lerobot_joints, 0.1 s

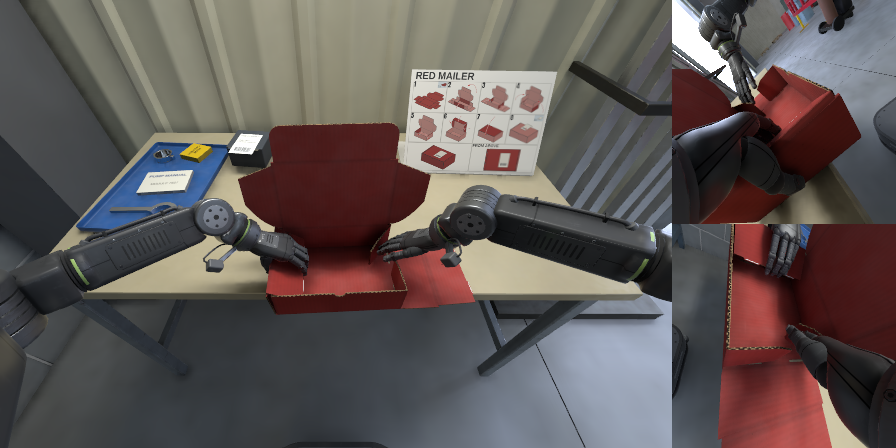R joints 75 55 -90 110 78 -57 4, 467 -168 831, -17 -14 -97, 60 77 -22, 24, tips 46 88 62, 22 120 82, 3 128 86, -15 121 82, -33 103 72. L joints 60 49 -77 98 104 -53 -54, 473 110 813, 0 -11 -99, -2 99 -11, 52, tips 13 -12 105, 18 -79 105, 3 -73 105, -11 -78 102, -23 -79 90. Torso joints 667. Base. Head 0 47. Camera 132 0 1337, 68 0 -73, 0 -100 0
{"right_j1.pos": 74.6, "right_j2.pos": 55.3, "right_j3.pos": -89.9, "right_j4.pos": 109.8, "right_j5.pos": 78.4, "right_j6.pos": -56.7, "right_j7.pos": 4.1, "right_grip.pos": 30, "right_thumb_x.pos": 46.4, "right_thumb_y.pos": 87.6, "right_thumb_z.pos": 62.3, "right_index_x.pos": 22.5, "right_index_y.pos": 120.3, "right_index_z.pos": 81.5, "right_middle_x.pos": 3.2, "right_middle_y.pos": 128.5, "right_middle_z.pos": 85.9, "right_ring_x.pos": -15.2, "right_ring_y.pos": 121.3, "right_ring_z.pos": 81.9, "right_little_x.pos": -33.0, "right_little_y.pos": 102.6, "right_little_z.pos": 71.9, "left_j1.pos": 60.4, "left_j2.pos": 48.7, "left_j3.pos": -76.7, "left_j4.pos": 97.7, "left_j5.pos": 103.8, "left_j6.pos": -53.1, "left_j7.pos": -54.5, "left_grip.pos": 64, "left_thumb_x.pos": 13.0, "left_thumb_y.pos": -11.6, "left_thumb_z.pos": 104.9, "left_index_x.pos": 17.8, "left_index_y.pos": -78.8, "left_index_z.pos": 104.5, "left_middle_x.pos": 2.8, "left_middle_y.pos": -72.7, "left_middle_z.pos": 105.0, "left_ring_x.pos": -11.1, "left_ring_y.pos": -77.6, "left_ring_z.pos": 101.8, "left_little_x.pos": -23.4, "left_little_y.pos": -78.5, "left_little_z.pos": 90.4, "t1.pos": 667.2, "forward.pos": 0.0, "left.pos": 0.0, "turn_left.pos": 0.0, "pan.pos": 0.1, "tilt.pos": 47.1}

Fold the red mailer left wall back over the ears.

{"right_j1.pos": 74.1, "right_j2.pos": 50.0, "right_j3.pos": -89.5, "right_j4.pos": 110.2, "right_j5.pos": 70.8, "right_j6.pos": -59.8, "right_j7.pos": 26.0, "right_grip.pos": 30, "right_thumb_x.pos": 45.7, "right_thumb_y.pos": 87.7, "right_thumb_z.pos": 62.2, "right_index_x.pos": 23.2, "right_index_y.pos": 121.0, "right_index_z.pos": 81.7, "right_middle_x.pos": 3.3, "right_middle_y.pos": 129.0, "right_middle_z.pos": 85.3, "right_ring_x.pos": -14.5, "right_ring_y.pos": 120.8, "right_ring_z.pos": 82.5, "right_little_x.pos": -33.2, "right_little_y.pos": 102.5, "right_little_z.pos": 72.7, "left_j1.pos": 60.2, "left_j2.pos": 48.3, "left_j3.pos": -77.1, "left_j4.pos": 97.2, "left_j5.pos": 103.6, "left_j6.pos": -53.4, "left_j7.pos": -54.8, "left_grip.pos": 45, "left_thumb_x.pos": 10.9, "left_thumb_y.pos": -30.6, "left_thumb_z.pos": 102.0, "left_index_x.pos": 18.7, "left_index_y.pos": -55.9, "left_index_z.pos": 104.4, "left_middle_x.pos": 3.3, "left_middle_y.pos": -66.5, "left_middle_z.pos": 104.1, "left_ring_x.pos": -10.8, "left_ring_y.pos": -72.5, "left_ring_z.pos": 101.8, "left_little_x.pos": -23.4, "left_little_y.pos": -76.3, "left_little_z.pos": 91.5, "t1.pos": 667.3, "forward.pos": 0.0, "left.pos": 0.0, "turn_left.pos": 0.0, "pan.pos": 0.0, "tilt.pos": 47.1}
